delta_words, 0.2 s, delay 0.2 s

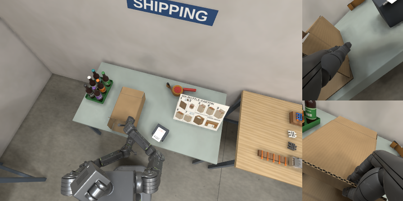R -199 1443 441, -35 94 7, 33 5 94, 0, tips 12 25 103, 17 34 103, 4 38 103, -11 40 101, -23 40 92. L -157 1583 296, 3 99 11, -24 12 -96, 25, tips 46 -87 63, 23 -121 81, 4 -129 86, -12 -121 82, -33 -102 73. Base. Camera 2370, 0 91 40, 100 0 0

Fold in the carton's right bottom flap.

R down 12 near 1 tipnear 1t505536481i497483489m501493496r501496498l500499499 L left 32 down 1 away 47 tipaway 0 close 1i501501501m500501499r498500500l500500500 B500500500
